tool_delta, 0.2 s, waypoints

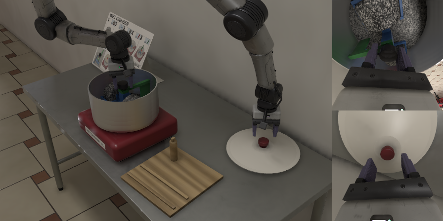R 325 892 1197, 0 100 0, -99 1 13, 62. L -197 752 1346, 0 100 0, -99 0 -15, 47. Base. Camera 987, -2 55 84, 100 4 0

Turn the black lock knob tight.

R500500500 L501500500500500444500 B500500500
